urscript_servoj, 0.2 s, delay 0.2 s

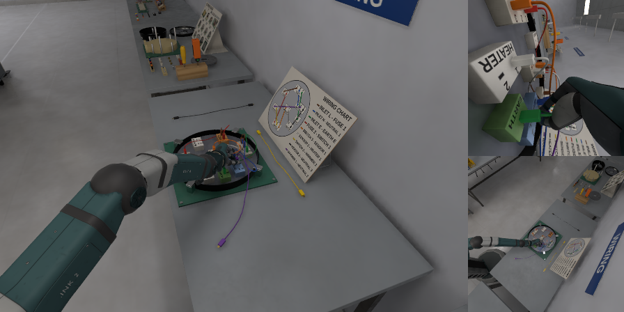R joints 28 71 57 -14 -44, 785 -407 65, 28 -63 -72, 95 12 27, 0, tips 7 35 124, 16 54 126, 7 45 63. Torso joints 625. Base. Camera -17 -347 766, 76 -5 -65, -7 -100 0
servoj([0.4962, 1.2373, 1.0035, -0.2447, -0.7733])
rq_move(255)
set_thumb([0.007, 0.035, 0.124])
set_index([0.016, 0.054, 0.126])
set_middle([0.007, 0.045, 0.063])
set_torso([0.625])
set_base([0.000, 0.000, 0.0000])

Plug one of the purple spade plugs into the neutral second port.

servoj([0.4946, 1.2336, 0.9494, -0.0980, -0.8484])
rq_move(239)
set_thumb([0.016, 0.031, 0.124])
set_index([0.015, 0.063, 0.124])
set_middle([0.006, 0.043, 0.074])
set_base([0.000, 0.000, -0.0008])
